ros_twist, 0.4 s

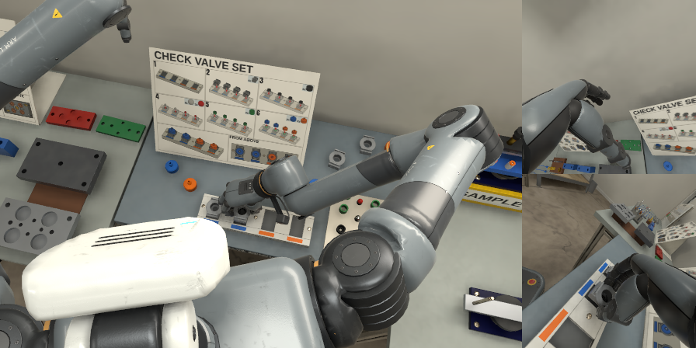R 377 -97 55, 0 0 -100, 26 96 0, 38, tips 17 18 124, 26 73 125, 6 72 125, -14 42 57. L 625 48 506, 0 0 -100, -100 0 0, 96, tips 17 13 122, 29 -106 123, 6 -107 125, -18 -107 121. Camera 24 -73 1032, 41 -9 -91, -21 -98 0

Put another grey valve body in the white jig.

right_twist: {linear: {x: 0.001, y: 0.004, z: -0.016}, angular: {x: 0.00, y: 0.00, z: 0.00}}
right_gripper: {position: 0.023}
right_thumb: {thumb_x: 0.000, thumb_y: 0.000, thumb_z: 0.000}
right_index: {index_x: 0.000, index_y: 0.000, index_z: 0.000}
right_middle: {middle_x: 0.000, middle_y: 0.000, middle_z: 0.000}
right_ring: {ring_x: 0.000, ring_y: 0.000, ring_z: 0.000}
left_twist: {linear: {x: 0.000, y: 0.000, z: 0.000}, angular: {x: 0.00, y: 0.00, z: 0.00}}
left_gripper: {position: 0.096}
left_thumb: {thumb_x: 0.000, thumb_y: 0.000, thumb_z: 0.000}
left_index: {index_x: 0.000, index_y: 0.000, index_z: 0.000}
left_middle: {middle_x: 0.000, middle_y: 0.000, middle_z: 0.000}
left_ring: {ring_x: 0.000, ring_y: 0.000, ring_z: 0.000}
